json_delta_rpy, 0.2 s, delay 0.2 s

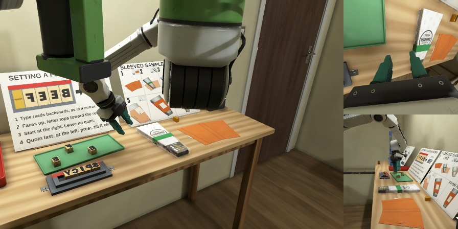R 731 -225 103, -18 -48 -86, 2 -87 48, 42. Base. Camera 109 411 539, 50 -77 -39, -82 -56 6

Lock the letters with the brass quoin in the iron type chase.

{"arm": {"position": {"x": -1.1, "y": -44.0, "z": 0.1}, "rotation": {"roll": -2.1, "pitch": -7.3, "yaw": -12.2}}}
